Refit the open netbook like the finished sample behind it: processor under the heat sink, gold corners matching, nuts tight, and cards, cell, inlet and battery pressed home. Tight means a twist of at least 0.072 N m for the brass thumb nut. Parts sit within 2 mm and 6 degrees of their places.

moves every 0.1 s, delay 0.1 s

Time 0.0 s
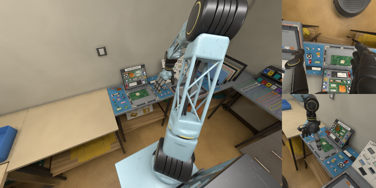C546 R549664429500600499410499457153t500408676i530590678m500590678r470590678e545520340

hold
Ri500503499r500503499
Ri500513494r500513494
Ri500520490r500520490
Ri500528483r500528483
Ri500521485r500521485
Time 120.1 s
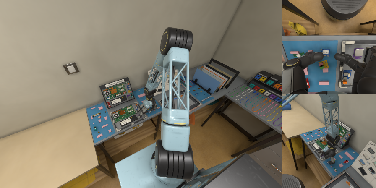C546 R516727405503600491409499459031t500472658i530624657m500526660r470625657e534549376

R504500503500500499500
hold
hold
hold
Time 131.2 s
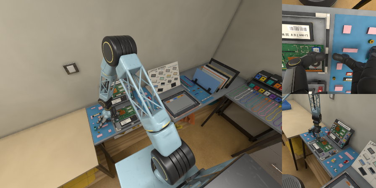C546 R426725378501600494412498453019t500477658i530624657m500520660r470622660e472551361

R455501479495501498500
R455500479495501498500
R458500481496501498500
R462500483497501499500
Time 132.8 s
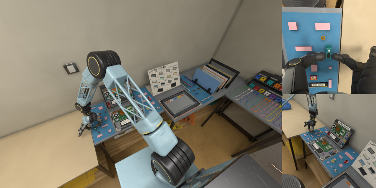C546 R392728362506598482410498457019t500478658i530624657m500520660r470622660e453565359

R500503500
hold
hold
Rm500498500r500503497
Rt500504500m500495500
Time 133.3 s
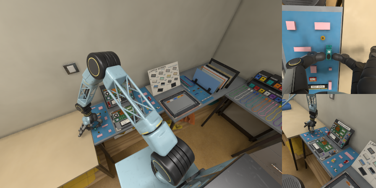C546 R392729362506598482410498457019t500478658i530624657m500520660r470622660e453566359

Rm500495500
Rt500505500m500495500
Rt500504500m500495500
Rt500501500m500498500
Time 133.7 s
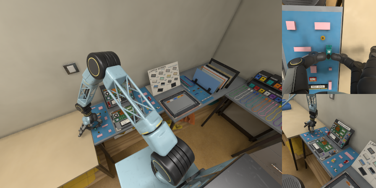C546 R392729362506598482410498457011t500481658i530624657m500515661r470621660e453566359

Rt500500498i500498502m500496497r500502498
Rt500501498i500494505r500499500
Rt500503498i500493506m500495498r500498501
Rm500496499r500499501
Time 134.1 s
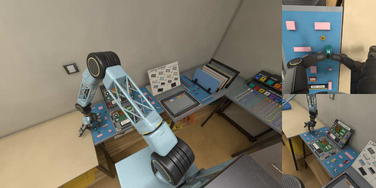C546 R392729362506598482410498457011t500480658i530621660m500514660r470618663e453566359

Ri500494504r500501499
hold
Ri500496503r500501499
Ri500497502r500498502
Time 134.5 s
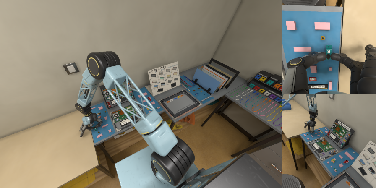C546 R392729362506598482410498457011t500481658i530614666m500514661r470617664e453566359

Ri500497502r500496503
Rr500497502
R500499500r500499500
R500497500r500499500
R500493501r500497502
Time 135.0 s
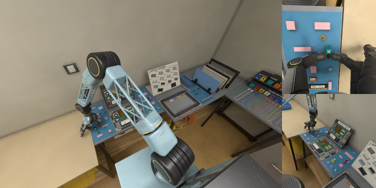C546 R392729362506598482410498457011t500481658i530611668m500514661r470613666e453566359

R501490502
R506487503
R513487504500500501500
R526491508501500501500
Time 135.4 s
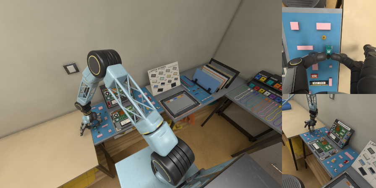C546 R393725363506598482410498457010t500481658i530611668m500514661r470611668e455563359

R537496513502499501500
R545500515
R549500517501500501500
R552500517502500502500
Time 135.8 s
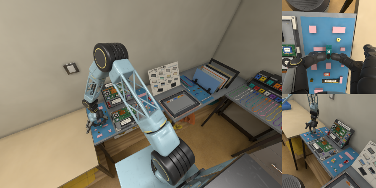C546 R407723368504599484410497456010t500481658i530611668m500514661r470610668e464557361

R553499517
R552500517502499501500
R552500518502499501500
R552500517502500501500
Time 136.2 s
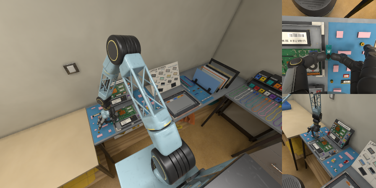C546 R430723375502599487410496456010t500481658i530611668m500514661r470610668e478551365

R552500518502500501500
R552500518502500501500
R552500517502500501500
R552499517502499501500
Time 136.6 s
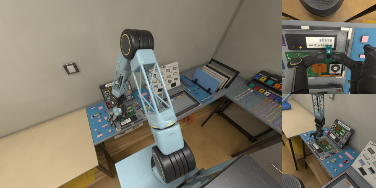C546 R452723383499599490411495455010t500481658i530611668m500514661r470610668e492547368

R552500517502499501500
R552500517502500501500
R551500517502500501500
R549500517502500501500
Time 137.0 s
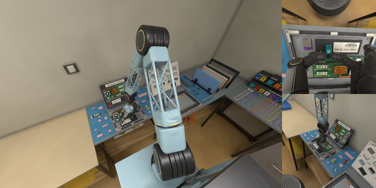C546 R475723390497600493411494454010t500481658i530611668m500514661r470610668e509545371

R546500515502500501500
R538503512
R528507509501499500500
R516510506501499500500
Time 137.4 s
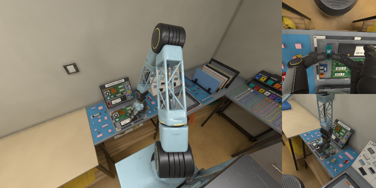C546 R494723397495600495411493454010t500481658i530611668m500514661r470610668e524544373

R506511502
R502507500
hold
hold
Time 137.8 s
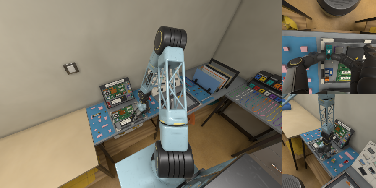C546 R499727398495600496412494453010t500481658i530611668m500514661r470610668e527547375

Rt500502499m500495497
R499500500
R499501500500500501500
R499503500
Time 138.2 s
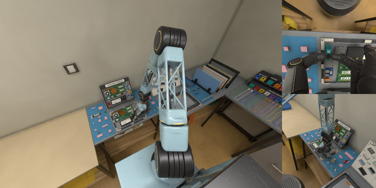C546 R499727398495600496412494453010t500481658i530611668m500514661r470610668e526547375

R499504500500501501500
R499504499
R500504499
R500504500
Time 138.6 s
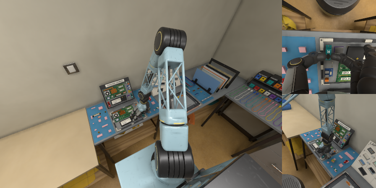C546 R498729398494600496411493454011t500481659i530611668m500514660r470610668e527549376

hold
hold
hold
Rt500502499m500497498
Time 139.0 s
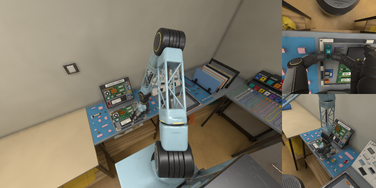C546 R498730398494600496411493454011t500480659i530611668m500514660r470610668e526549377

Rt500501500m500499500
R500499500t500499500m500501500
hold
Rt500498500m500502500
Ri500506496m500504500r500506496
Rt500500499i500510493m500503500r500510493
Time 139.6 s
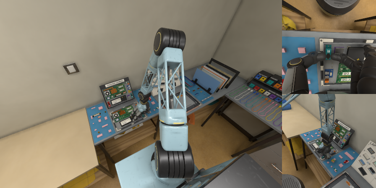C546 R498730398494600496411493454012t500480659i530611668m500515660r470610668e526549377

Ri500511492r500511492
Ri500508494r500508493
Ri500504496
R500499500i500502498r500504496
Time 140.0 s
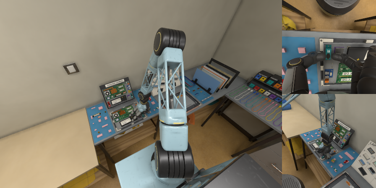C546 R498730398494600496411493454015t500479658i530623659m500518660r470621660e526549377

R500498500i500503497r500503497
R500497500
R500497500
R500497499r500503497
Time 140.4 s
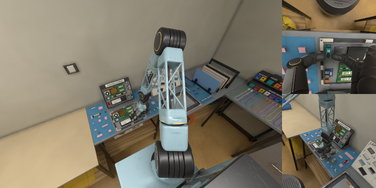C546 R498729398494600496411493454015t500479658i530622660m500518660r470619662e527549376

Ri500504496r500503497
Rr500506494
Rr500507494
Ri500503497
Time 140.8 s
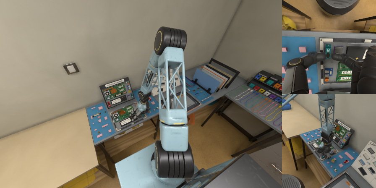C546 R498728398494600496411493454015t500479658i530622660m500518660r470618663e527548376

R501500501t500501500m500499499
R505499503500499500500i500505496
R510499505m500499500
R517499509500498499500t500501500i500503497
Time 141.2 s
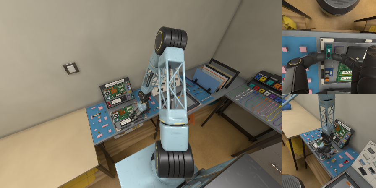C546 R499728398494600496412493454014t500480658i530622660m500517660r470624658e528548376

R523499513501497499500
R529500517501496499500
R535500519501495499500e524503501
R539500522501495498500e526504500
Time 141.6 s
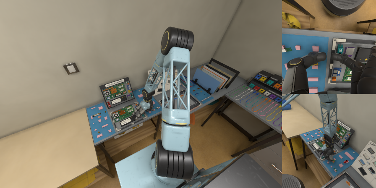C546 R509728404495600497414494450013t500481658i530625657m500517660r470624657e536549376

R541500524502495498500e528505500
R540500522502496498500
R535500519501496498500
R528500516501496498500
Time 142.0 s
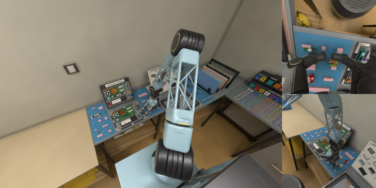C546 R526728413498600498418497443013t500481658i530625657m500517660r470624657e548551376

R523500513501497499500
R517499509
R511500506501499499500
hold
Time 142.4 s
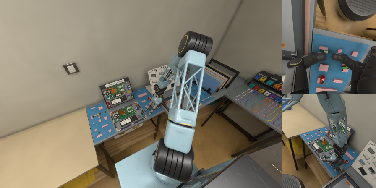C546 R536728419499600499420498440013t500481658i530625657m500517660r470624657e557553375

R500500501
hold
hold
R500504499
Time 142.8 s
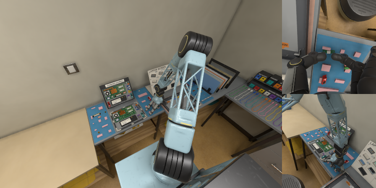C546 R538728420500600500421499439013t500481658i530625657m500517660r470624657e556553375

R501507499500501500500
R500508499
R500507500
hold
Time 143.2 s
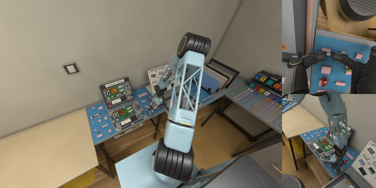C546 R538731420500600499420499440013t500481658i530625657m500517660r470624657e556555377

hold
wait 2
Rt500501500m500498500
Rt500505500m500495500
Rm500495500
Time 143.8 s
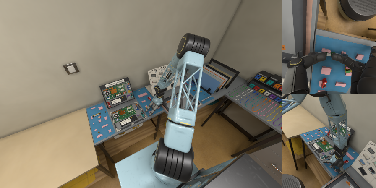C546 R538732420500600500420499440013t500481658i530625657m500516660r470624657e556556377

Rm500495500
Rt500504500m500495500
Rt500500499i500499501m500498498
Ri500496504r500498502
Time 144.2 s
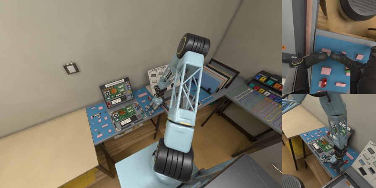C546 R538732420500600500420499440005t500485658i530625657m500512661r470624657e556556377

Ri500494505r500497503
Rm500498499r500496503
hold
Ri500497502r500498502
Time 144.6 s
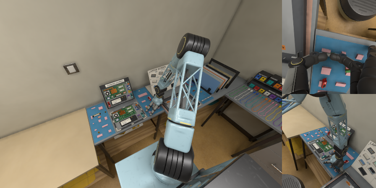C546 R538732420500600500420499440005t500484658i530619662m500512660r470621660e556556377

Ri500497502r500496503
hold
Rr500498501
R500499500r500499501
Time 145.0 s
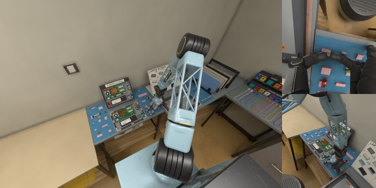C546 R538732420500600500420499440005t500484657i530616664m500512660r470616664e556556377

R500497500
R500493499
R499490500
R495486501
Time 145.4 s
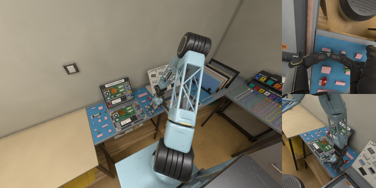C546 R538730419500600500420500440005t500484657i530616664m500512660r470616664e556555376

R489484502
R476488504499502500500
R464495506499503501500
R454500509500503501500
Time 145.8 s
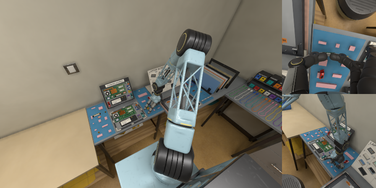C546 R530724421499600499419499441005t500484658i530616664m500512660r470616665e553551374

R450500509500504501500
R448500508499504501500
R448500509499504501500
R448500509500504501500
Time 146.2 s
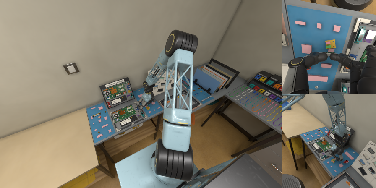C546 R509724425498600498416497446005t500484658i530616664m500512660r470616665e541553378

R448500509500504501500
R451500508500503501500
R455501508500503501500
R463503507500503500500
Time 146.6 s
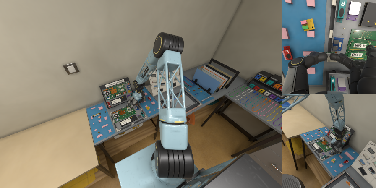C546 R487724429497600498413496451005t500484657i530616664m500512660r470616665e527556381

R472506505500502500500
R485509502500501501500
R495510501
R499506500
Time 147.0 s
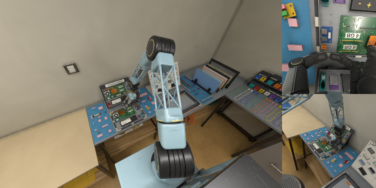C546 R477727431497600497412496454005t500484657i530616664m500512660r470616665e519560384

hold
R500500500
hold
hold
R501503499501500499500
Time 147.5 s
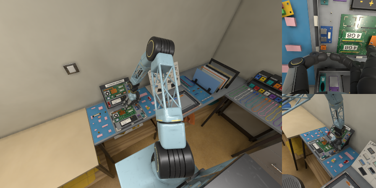C546 R477729431497600498412496453005t500484658i530616664m500512660r470616665e519561385

R501505499
R500505499501500500500
R500504499
R500503499t500501500
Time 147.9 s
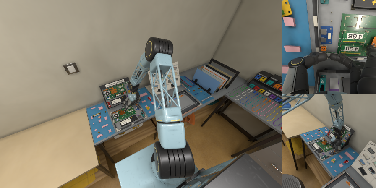C546 R477730431497600499412497453005t500484657i530616664m500512660r470616665e517562385

hold
hold
hold
hold
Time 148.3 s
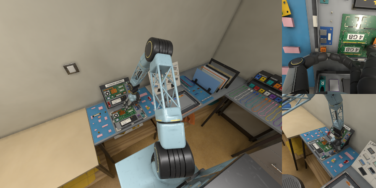C546 R477731430497600499412497453005t500484658i530616664m500512660r470616665e517562385

Rm500499500
R500499500t500499500m500501500
hold
Rt500498500m500502500
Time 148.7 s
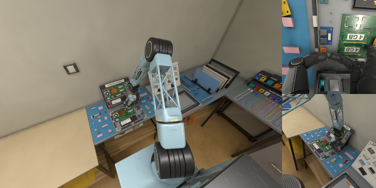C546 R477731430497600499412497453005t500484658i530616664m500512660r470616665e517562385

Rt500497500i500504497m500504500r500504497
Rt500498500i500506495m500504500r500506495
Ri500507495r500506495
hold
